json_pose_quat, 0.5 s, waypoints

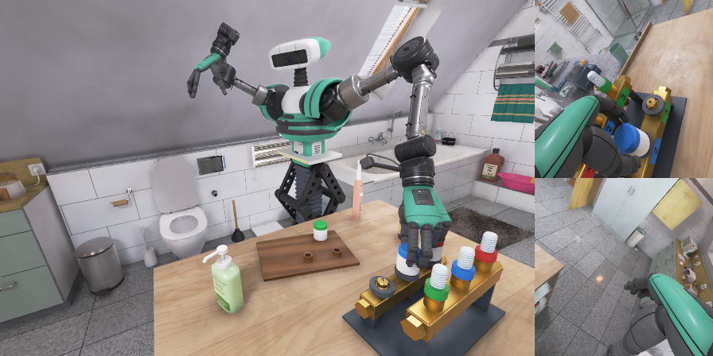R 429 32 1396, 0 0 -100, 100 0 0, 96, tips 15 -12 123, 21 106 124, 4 106 125, -13 107 122, -28 104 102. L 226 709 1051, 1 0 -100, -65 -76 -1, 53, tips 15 -12 125, 24 -80 126, 6 -81 126, -10 -42 59, -21 -40 54. Base. Camera 678 972 1393, -41 -85 -34, -89 46 -7
{"right": {"position": [0.429, 0.032, 1.396], "rotation": [0.000, -0.707, -0.708, 0.001], "gripper": 0.096, "thumb": [0.015, -0.012, 0.123], "index": [0.021, 0.106, 0.124], "middle": [0.004, 0.106, 0.125], "ring": [-0.013, 0.107, 0.122], "little": [-0.028, 0.104, 0.102]}, "left": {"position": [0.226, 0.709, 1.051], "rotation": [0.001, -0.939, 0.344, -0.006], "gripper": 0.053, "thumb": [0.015, -0.012, 0.125], "index": [0.024, -0.080, 0.126], "middle": [0.006, -0.081, 0.126], "ring": [-0.010, -0.042, 0.059], "little": [-0.021, -0.040, 0.054]}, "base": [0.000, 0.000, 0.000]}

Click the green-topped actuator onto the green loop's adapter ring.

{"left": {"gripper": 0.050, "thumb": [0.015, -0.014, 0.125], "index": [0.024, -0.079, 0.126], "middle": [0.006, -0.079, 0.125], "ring": [-0.010, -0.040, 0.066], "little": [-0.021, -0.039, 0.058]}}
